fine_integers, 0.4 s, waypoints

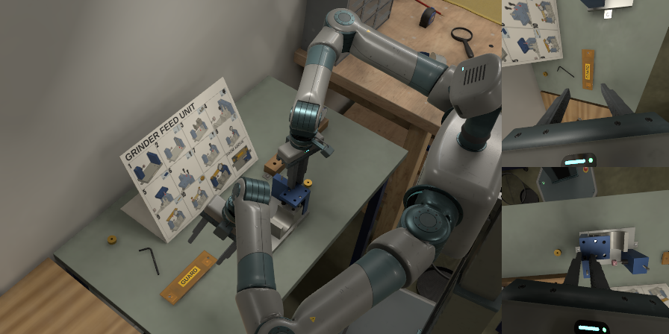R 449 55 125, 0 1 -100, 39 92 1, 19. L 527 410 188, 37 14 -92, -93 1 -37, 77. Camera 72 1131 1487, 28 -59 -76, -88 -48 4
44899,5452,12512,6292,30752,89,1933,52714,41002,18825,-19674,19433,-2392,7652

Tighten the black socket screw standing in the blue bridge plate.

44992,5434,12533,-9914,29804,-1,1933,52728,40999,18840,-19673,19432,-2393,7652
